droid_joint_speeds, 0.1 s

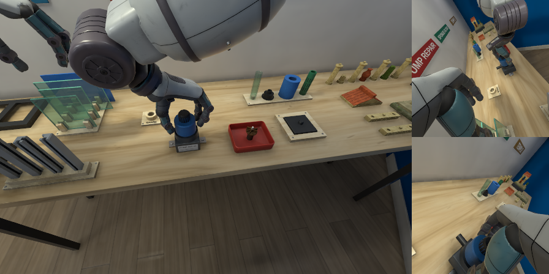R joints 151 7 -110 115 94 -100 157, 580 86 939, 0 0 -100, 56 -83 0, 62, tips 22 15 153, 30 99 155, 5 97 155. L joints 147 81 -93 105 122 -79 -38, 614 417 1085, 0 0 -100, -42 91 0, 64, tips 21 -16 153, 30 -100 155, 5 -100 155. Torso joints 320. Camera 246 6 1266, 65 4 -75, 7 -100 0

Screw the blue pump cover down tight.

[-0.21, 0.54, 0.19, 0.57, -1.19, 0.46, -1.68, 0.38, 0.000, 0.000, 0.000, 0.000, -0.018, 0.010, 0.005, -0.009, 0.010, -0.01, -0.02, -0.01, -0.02, 0.00, 0.01, -0.01, 0.46, 0.000, 0.000, 0.000, 0.000, 0.000, 0.000, 0.000, 0.000, 0.000, 0.002]
